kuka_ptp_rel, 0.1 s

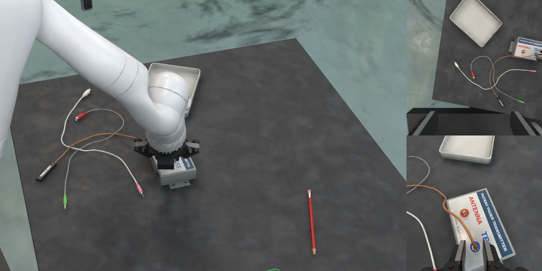R joints 10 24 19 113 -54 45 -74, 524 -227 920, 26 43 -86, 86 -51 0, 22. L joints 32 27 -9 46 4 106 141, 458 39 1180, 0 0 -100, 0 -100 0, 85. Camera 37 -1129 1903, 40 63 -67, 86 -51 4

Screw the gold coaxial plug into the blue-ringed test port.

R: PTP_REL {A1 -0.64, A2 -0.01, A3 -0.07, A4 -2.76, A5 2.60, A6 3.99, A7 0.87}
